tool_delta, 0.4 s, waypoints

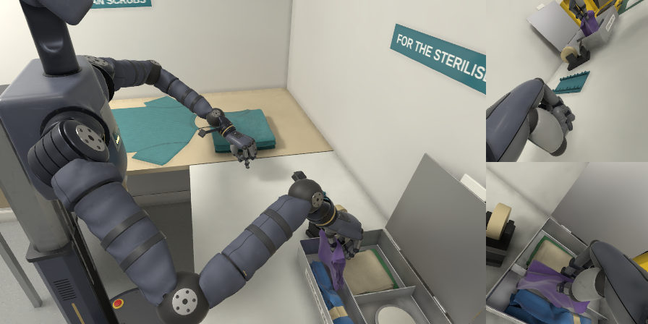R 233 628 553, 4 100 0, 99 -4 16, 1, tips 15 35 126, 22 51 126, 4 50 127, -13 47 122, -28 50 110. L 9 689 1002, 29 93 -24, -70 38 60, 0, tips 22 -44 80, 18 -48 125, 6 -44 74, -10 -40 66, -22 -39 60. Base. Camera 1611, -1 56 83, 100 1 0

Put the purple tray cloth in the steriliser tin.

R500544536511500500499t501515496i499494497m500495497r500500500l500501500 L500500500t500500500i500500500m500500500r500500500l500500500 B500500500
